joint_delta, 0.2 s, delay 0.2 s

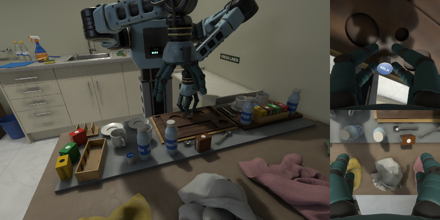R joints 102 16 -90 60 98 -98 -45, 571 -93 252, 0 0 -100, 0 100 0, 112, tips 19 -66 131, 19 66 131, -19 66 131, -19 -66 131. L joints 115 14 -131 122 -85 49 36, 328 48 53, 1 1 -100, 48 -88 0, 20, tips 19 18 131, 19 -18 131, -19 -19 131, -19 19 131. Torso joints 685. Base. Camera 984 -259 420, -86 25 -45, 30 95 -4

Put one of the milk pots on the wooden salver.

Rr500500500 L498499498499496497502501t500500500i500500500m500509498r500491497
